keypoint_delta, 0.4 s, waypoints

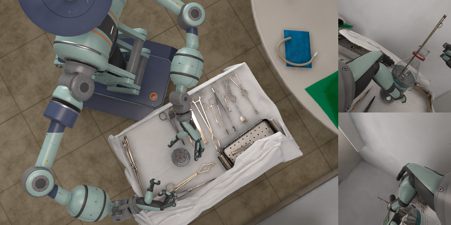R -7 1251 -158, 52 -22 82, 82 -12 -55, 32, tips 16 14 108, 16 79 109, 7 43 74, -10 41 66. L 58 1392 -40, -36 51 -78, -91 1 43, 96, tips 15 12 123, 21 -104 125, 4 -106 126, -12 -107 121. Camera 1525, 0 100 8, 100 0 0

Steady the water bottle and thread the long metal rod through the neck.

R490493485496500503504499498t500500500i500500500m500500500r500500500 L525469555499500501499501500t500500500i500499499m500500500r500501500
